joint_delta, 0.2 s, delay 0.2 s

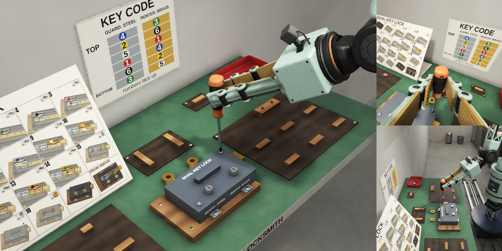R joints -16 30 137 34 -50 -10, 808 76 226, 85 -19 -49, -21 -98 2, 32. Torso joints 89. Base. Camera 619 887 750, 26 -77 -59, -96 -26 -8

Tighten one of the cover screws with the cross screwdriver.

R418533416832467405482 B500500500
